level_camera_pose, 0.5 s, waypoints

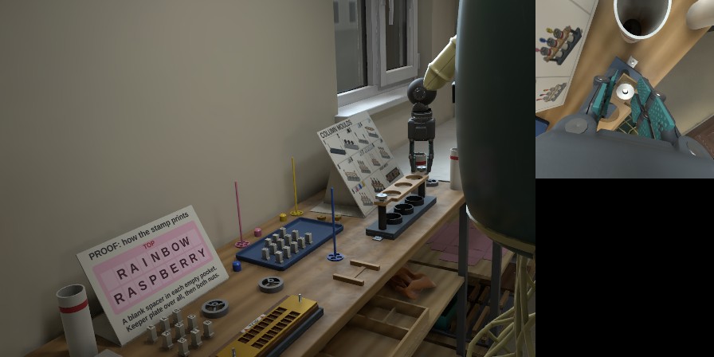R 456 430 1532, 0 100 1, 95 1 -32, 34. Camera 558, -2 27 96, 100 8 0
R614608633500600501595501468034

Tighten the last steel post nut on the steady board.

R614608633500600501595501468012
